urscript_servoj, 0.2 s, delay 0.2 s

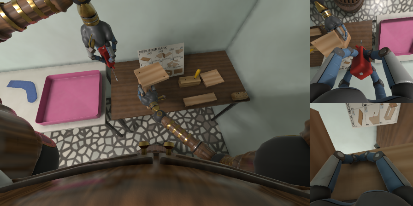R joints -82 -14 34 94 -83 -20 -28, 620 106 259, 88 46 -13, -45 72 -52, 16, tips 0 -19 175, 13 -10 174, -2 16 175, -15 7 174. L joints 57 86 -83 121 89 -99 23, 584 256 585, 1 2 -100, -76 65 0, 34, tips 0 26 179, 27 0 178, 0 -28 179, -28 -1 179. Torso joints 618. Base. Camera 98 4 1080, 42 1 -91, 2 -100 0
servoj([-1.4272, -0.2479, 0.5911, 1.6402, -1.4530, -0.3463, -0.4866]) # right
rq_move(235) # right
set_thumb([0.000, -0.019, 0.175]) # right
set_index([0.013, -0.010, 0.174]) # right
set_middle([-0.002, 0.016, 0.175]) # right
set_ring([-0.015, 0.007, 0.174]) # right
servoj([1.0023, 1.4997, -1.4401, 2.1159, 1.5531, -1.7303, 0.3987]) # left
rq_move(210) # left
set_thumb([0.000, 0.026, 0.179]) # left
set_index([0.027, 0.000, 0.178]) # left
set_middle([0.000, -0.028, 0.179]) # left
set_ring([-0.028, -0.001, 0.179]) # left
set_torso([0.618])
set_base([0.000, 0.000, 0.0000])

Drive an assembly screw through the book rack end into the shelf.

servoj([-1.4449, -0.2375, 0.5992, 1.5750, -1.6700, -0.3558, -0.3187]) # right
rq_move(254) # right
set_thumb([-0.004, 0.010, 0.153]) # right
set_index([-0.018, 0.020, 0.147]) # right
set_middle([0.008, -0.020, 0.146]) # right
set_ring([0.020, -0.019, 0.144]) # right
servoj([1.0026, 1.5004, -1.4388, 2.1178, 1.5539, -1.7308, 0.4002]) # left
rq_move(229) # left
set_thumb([-0.003, -0.009, 0.155]) # left
set_index([-0.015, 0.001, 0.148]) # left
set_middle([-0.001, 0.023, 0.140]) # left
set_ring([0.022, 0.000, 0.140]) # left
set_base([0.000, 0.000, 0.0003])
